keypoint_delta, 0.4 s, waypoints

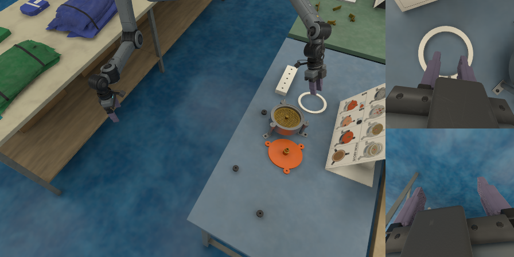R -453 1012 766, 11 99 -8, -11 9 99, 94. L 569 946 817, 27 89 -38, -82 0 -57, 33. Base. Camera 1041, -4 84 54, 100 5 0

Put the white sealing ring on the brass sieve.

R500500500500500500500500500 L549534543506500500503500504 B500500500
